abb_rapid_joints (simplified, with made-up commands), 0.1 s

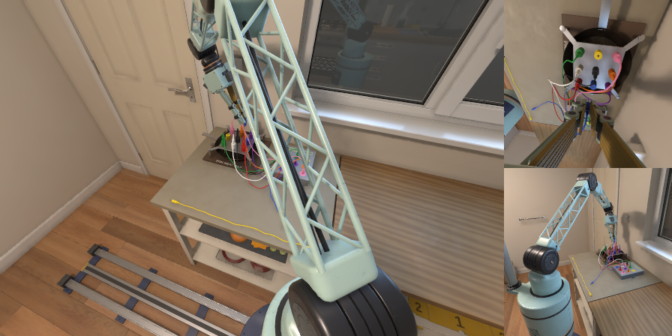R joints 11 50 74 -20 80 141, 812 -266 1021, -43 -27 -86, 58 -82 -3, 10. Torso joints 128. Base. Camera 49 166 1560, 60 -38 -71, -54 -84 0
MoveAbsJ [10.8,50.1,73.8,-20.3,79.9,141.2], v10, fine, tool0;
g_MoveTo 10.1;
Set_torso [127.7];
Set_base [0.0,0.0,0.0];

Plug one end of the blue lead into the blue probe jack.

MoveAbsJ [9.8,53.4,72.9,-24.5,80.7,143.2], v200, fine, tool0;
g_MoveTo 0.0;
Set_base [0.0,-0.1,0.0];
